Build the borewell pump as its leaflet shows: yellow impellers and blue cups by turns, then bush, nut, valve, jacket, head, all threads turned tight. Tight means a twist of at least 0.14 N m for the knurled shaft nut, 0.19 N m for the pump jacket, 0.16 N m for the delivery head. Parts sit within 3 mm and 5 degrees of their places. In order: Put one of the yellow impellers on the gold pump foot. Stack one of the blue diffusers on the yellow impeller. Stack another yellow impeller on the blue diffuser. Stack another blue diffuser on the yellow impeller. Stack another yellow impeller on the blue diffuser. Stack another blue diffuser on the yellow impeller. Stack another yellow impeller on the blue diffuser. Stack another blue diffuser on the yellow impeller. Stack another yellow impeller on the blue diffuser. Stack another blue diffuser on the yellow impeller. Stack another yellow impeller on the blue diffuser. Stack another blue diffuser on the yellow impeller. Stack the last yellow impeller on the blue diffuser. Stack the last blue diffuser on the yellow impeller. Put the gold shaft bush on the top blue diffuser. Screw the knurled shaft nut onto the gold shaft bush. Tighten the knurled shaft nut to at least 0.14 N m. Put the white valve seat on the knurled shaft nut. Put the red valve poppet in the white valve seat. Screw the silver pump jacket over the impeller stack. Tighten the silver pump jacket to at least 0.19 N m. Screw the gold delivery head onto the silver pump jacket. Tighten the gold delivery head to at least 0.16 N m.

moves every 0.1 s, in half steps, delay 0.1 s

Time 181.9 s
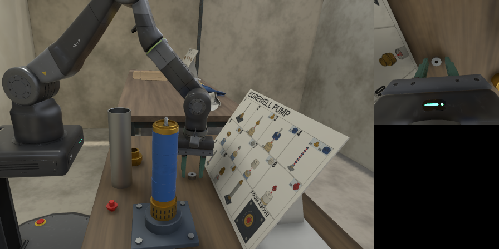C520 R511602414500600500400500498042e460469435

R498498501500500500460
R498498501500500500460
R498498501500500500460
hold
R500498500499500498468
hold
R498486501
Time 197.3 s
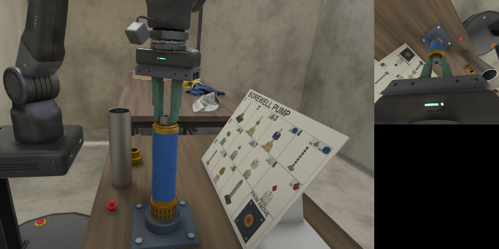C520 R493539362500600499408501539023e426447417

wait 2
R497500502501544502500
R497500502501586502500
R497500502500600500500
R497500502500602500500
R497500502500602500500
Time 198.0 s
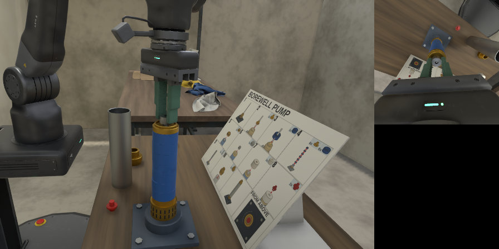C520 R493539362500600500438500578023e426448417

R497500502500602500500
R497500502500602500500
R497500502500602500500
R497500502500602500500
R497500502500602500500
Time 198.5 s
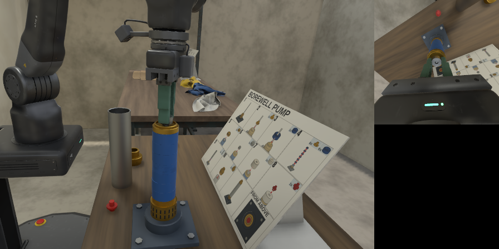C520 R493539362500600500528500596023e426448417

R497500502500602500500
R497500502500604500500
R497500502500604500500
R497500502500602500500
R497500502500602500500
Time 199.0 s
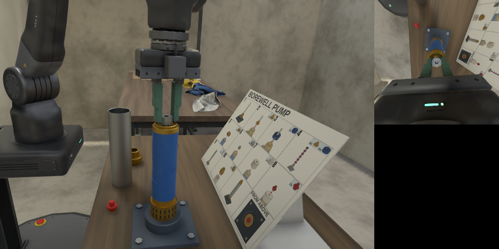C520 R493540362500600500595500532023e426448417

R497500502500602500500
R497500502500602500500
R497500502500602500500
R497500502500602500500
R497500502500602500500
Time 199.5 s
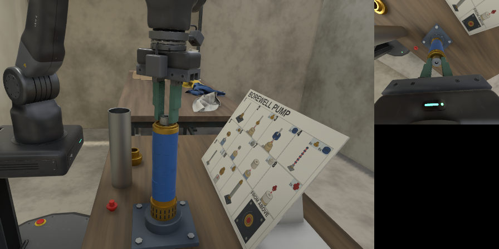C520 R493540362500600500581500441023e426448417

R497500502500602500500
R497500502500602500500
R497500502500602500500
R497500502500596500500
R497500502500560500500
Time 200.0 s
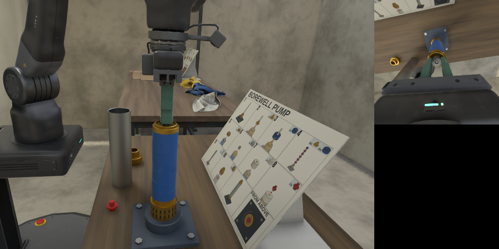C520 R493540362501600500499500400023e426448417

R497500502500522500500
hold
hold
R497500502500498500510
hold
hold
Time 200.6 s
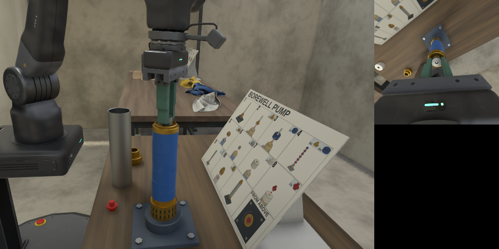C520 R493540362501600500472500404023e426448417

hold
R498498501500492500500
R498496501500454500500
R498496501500414500500
R499498503500396500500
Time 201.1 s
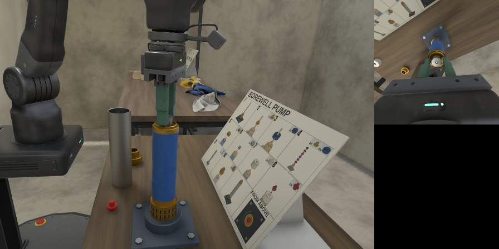C520 R493540362500600500486500401033e426448417

R499500503500392500500
R498498501500390500500
R498498501499390498500
R497498502499390498500
R497498502500390500500
